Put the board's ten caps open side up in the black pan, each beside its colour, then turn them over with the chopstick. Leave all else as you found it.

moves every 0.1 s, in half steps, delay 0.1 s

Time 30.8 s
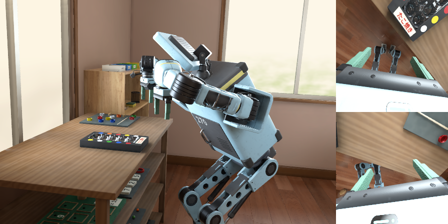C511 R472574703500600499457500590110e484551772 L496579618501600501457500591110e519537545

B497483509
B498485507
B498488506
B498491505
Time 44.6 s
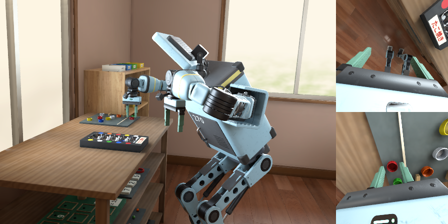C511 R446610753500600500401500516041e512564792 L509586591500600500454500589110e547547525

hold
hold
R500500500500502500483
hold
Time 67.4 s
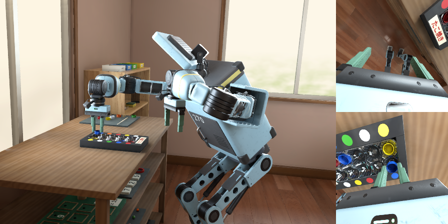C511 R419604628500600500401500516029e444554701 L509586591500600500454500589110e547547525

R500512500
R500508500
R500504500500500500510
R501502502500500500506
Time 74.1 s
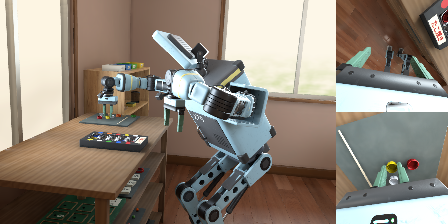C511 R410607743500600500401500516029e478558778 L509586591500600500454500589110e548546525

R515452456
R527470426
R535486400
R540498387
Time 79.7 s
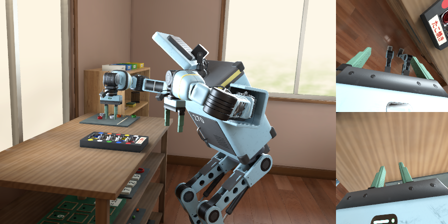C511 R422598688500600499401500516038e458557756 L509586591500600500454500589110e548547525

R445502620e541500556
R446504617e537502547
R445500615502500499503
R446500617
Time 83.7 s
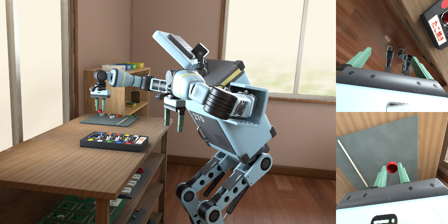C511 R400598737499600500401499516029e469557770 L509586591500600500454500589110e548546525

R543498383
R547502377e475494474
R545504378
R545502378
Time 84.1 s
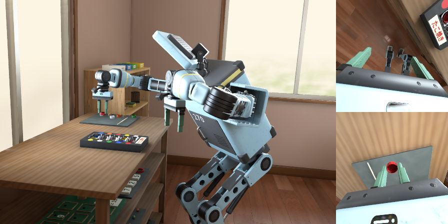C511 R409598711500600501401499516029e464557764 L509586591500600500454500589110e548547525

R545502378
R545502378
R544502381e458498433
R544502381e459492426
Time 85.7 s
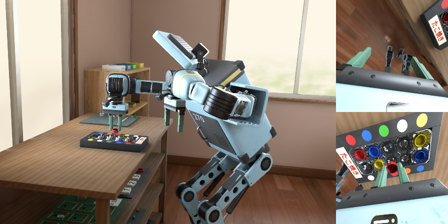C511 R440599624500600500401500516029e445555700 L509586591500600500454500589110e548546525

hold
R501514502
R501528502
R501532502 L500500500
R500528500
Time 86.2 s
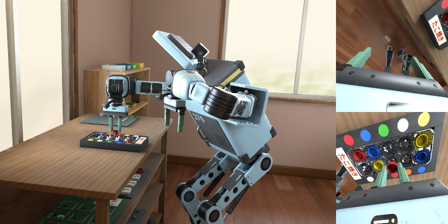C511 R441603624500600500401500516029e445557701 L509586591500600500454500589110e548546525

R500522500
R500516500
R500510500
R500506500500500500510
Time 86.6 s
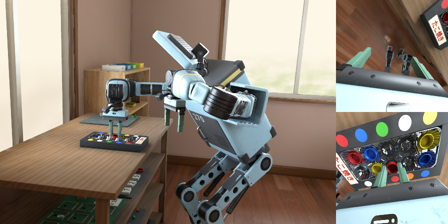C511 R441607624500600500401500516029e445559701 L509586591500600500454500589110e548546525

R500502500500500500506
hold
hold
hold
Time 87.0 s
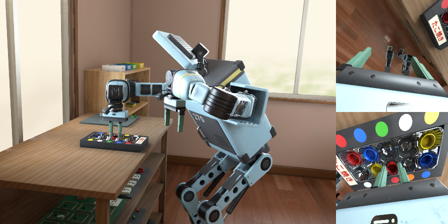C511 R441608624500600500401500516029e445560701 L509586591500600500454500589110e548546525

hold
hold
hold
R500486500
R499470503
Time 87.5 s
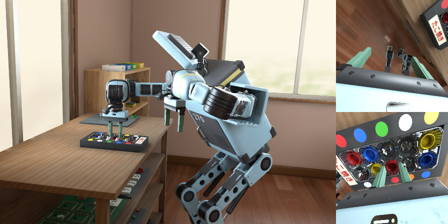C511 R441608624500600500401500516035e445559701 L509586591500600500454500589110e548546525

R497458517
R493454536
R486466570e497478565
R480484600
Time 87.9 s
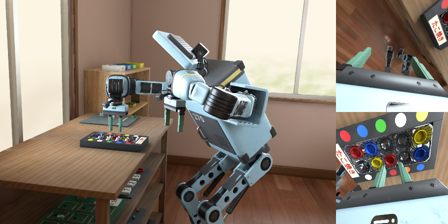C511 R439598630500600500401500516035e444555709 L509586591500600500454500589110e548546525

R476498619
R476500624500500500503
R475500626
R476500624e535502614
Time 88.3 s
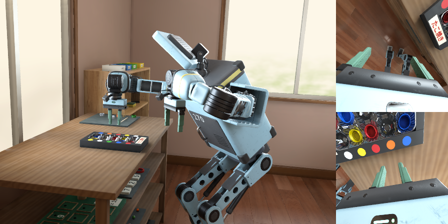C511 R434598656499600500401499516038e448556734 L509586591500600500454500589110e548547525

R476502625e542498606
R475502626e550502603
R475500626e553506592
R474500624e559504585
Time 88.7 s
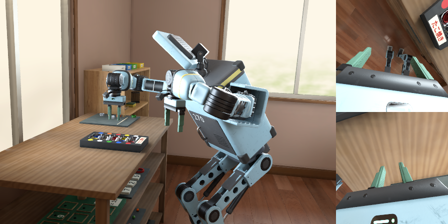C511 R429598684499600500401499516038e458557757 L509586591500600500454500589110e548547525

R474500624502500499500
R475502626
R474502624
R472500625500500500503
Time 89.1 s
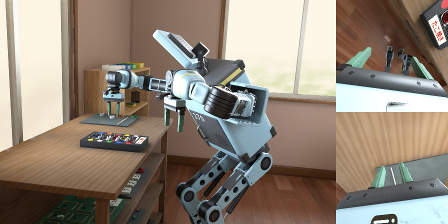C511 R424598712500600500401500516038e472557773 L509586591500600500454500589110e548546525

R473500627
R474500624
R475500622
R476500615e531504519
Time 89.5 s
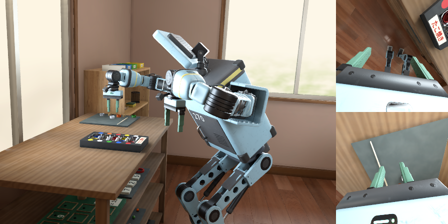C511 R418598739500600499401500516041e483557781 L509586591500600500454500589110e548546525

R482502590e518506511
R487500559503500501500
R493498528
hold
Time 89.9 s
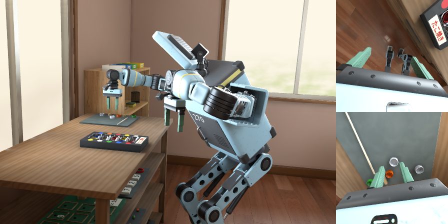C511 R415598756500600500401500516041e486558783 L509586591500600500454500589110e548547525

hold
hold
hold
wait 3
R499522498
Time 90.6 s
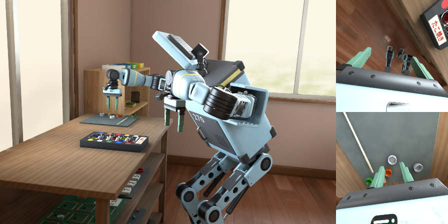C511 R415598757500600500401500516041e486558783 L509586591500600500454500589110e548547525

R498542496499500498500
R499546498
R500540500
R500530500
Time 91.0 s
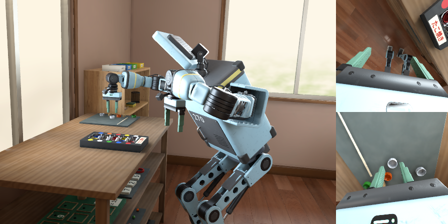C511 R414606756500600500401500516041e486558783 L509586591500600500454500589110e548547525

R500522500
R500514500
R500508500
hold
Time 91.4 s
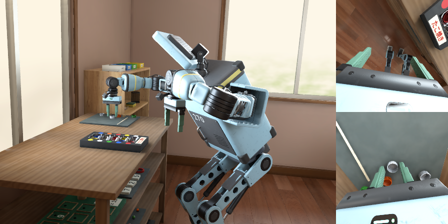C511 R414611756500600500401500516041e486558783 L509586591500600500454500589110e548547525

hold
R500500500500500500483
hold
hold
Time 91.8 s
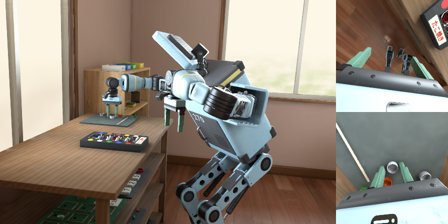C511 R414611756500600500401500516030e486558783 L509586591500600500454500589110e548547525

hold
hold
R500500500500500500494
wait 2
R500486500
R499470498
R501452493
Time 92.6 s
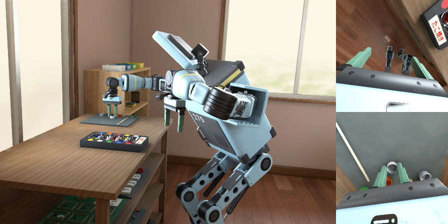C511 R414609756500600500401500516029e486558783 L509586591500600500454500589110e548547525

R505442482
R516452453
R528472423
R538488397
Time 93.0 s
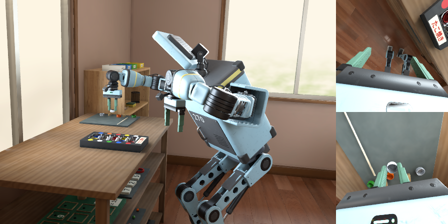C511 R417598749500600500401500516029e484558782 L509586591500600500454500589110e548547525

R543498383
R544502381
R545502378
R545502378
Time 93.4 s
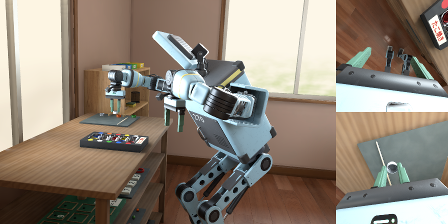C511 R426598724500600501401500516029e477559777 L509586591500600500454500589110e548547525

R546502380e442502452
R544502381
R544500381498500501500
R544502381
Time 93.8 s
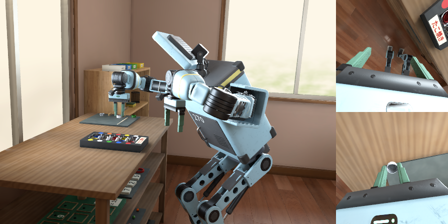C511 R435598697500600501401500516029e463560764 L509586591500600500454500589110e548547525

R544502381
R543502379e441500401
R544502381e449494394
R544500381
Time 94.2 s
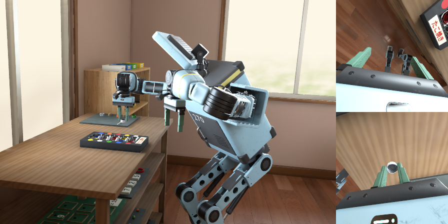C511 R445598670500600501401500516029e450560742 L509586591500600500454500589110e548547525

R543502379
R543502379
R544502381
R543502383e495492383
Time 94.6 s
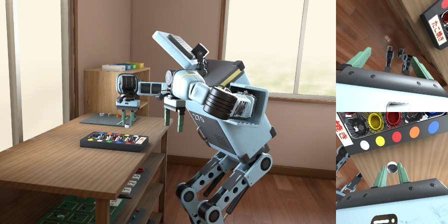C511 R454599644500600501401500516029e444561714 L509586591500600500454500589110e548547525

R541500389
R531500415
R521502444
R508500474
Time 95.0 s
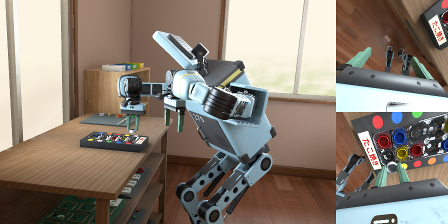C511 R462599623500600501401500516029e445560695 L509586591500600500454500589110e548547525

hold
R500500500
hold
R500502500
R500512500
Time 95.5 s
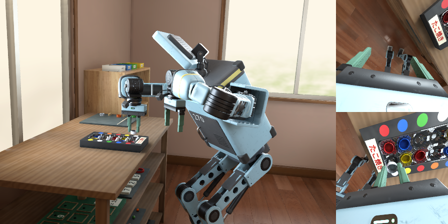C511 R463599621500600500401500516029e446560694 L509586591500600500454500589110e548547525

R500522500
R498524501
R498522501
R500518500
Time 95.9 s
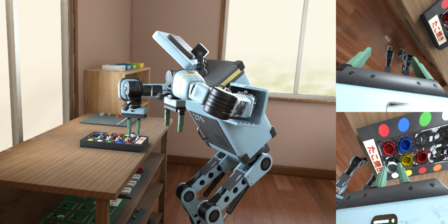C511 R463603621500600500401500516029e446562694 L509586591500600500454500589110e548547525

R500514500
R500508500
R500504500498500501510
R500502500498500501506
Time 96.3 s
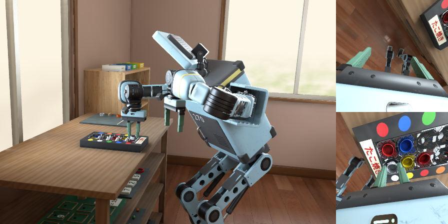C511 R463606621500600500401500516029e446564695 L509586591500600500454500589110e548547525

hold
hold
hold
hold
R500486500
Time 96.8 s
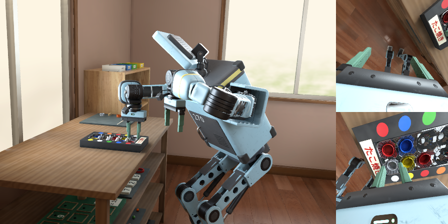C511 R463606621500600500401500516035e446564695 L509586591500600500454500589110e548547525

R500472504
R495462522500504500500
R487464548502508499500e492476545
R476476582502512499500
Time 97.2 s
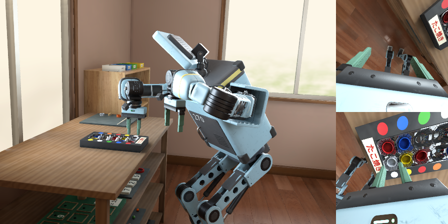C511 R462600624500600500402500518035e445560699 L509586591500600500454500589110e548547525

R469490609500514500500
R466498622500516500500
R467500623500518500503
R467500623502518499500
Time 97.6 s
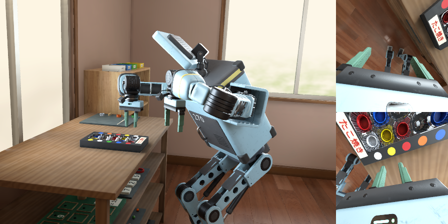C511 R455598648499600499404500529035e445561726 L509586591500600500454500589110e548547525

R467502623502516499500e536498626
R466502626502516499500e549494630
R467500625502516499500e559494623
R466500622500516500500
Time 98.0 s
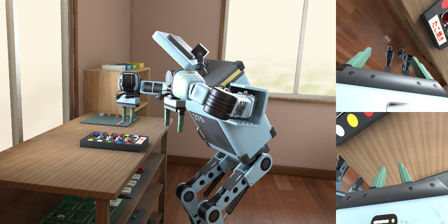C511 R448598675500600500409500541038e456560753 L509586591500600500454500589110e548547525

R466500622500518500500
R465500624502518499500
R465500624502518499500
R464502622502516499500
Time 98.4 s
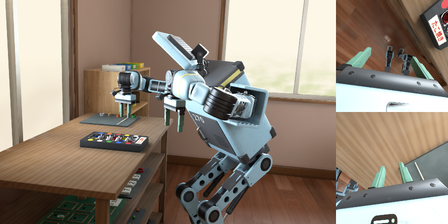C511 R441598702500600499415500552038e473559774 L509586591500600500454500589110e548547525

R464500622501516502500
R467500623501518502500
R467502623503518501503
R465502624502516499500
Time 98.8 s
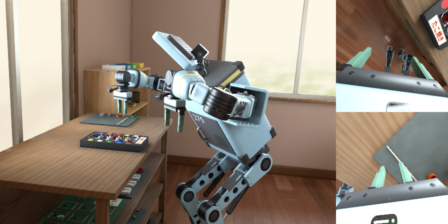C511 R434598730500600499422500563038e489557784 L509586591500600500454500589110e548547525

R464500622500516500500
R465500620501518502500e532500516
R469500614503516501500
R477500588502512499500
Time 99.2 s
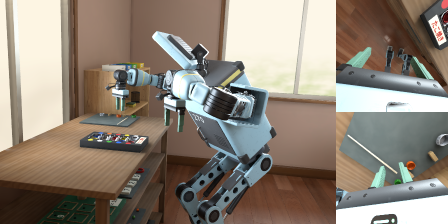C511 R426598756500600499431500572041e496556788 L509586591500600500454500589110e548546525

R483502559502508499500
R490500527
hold
hold
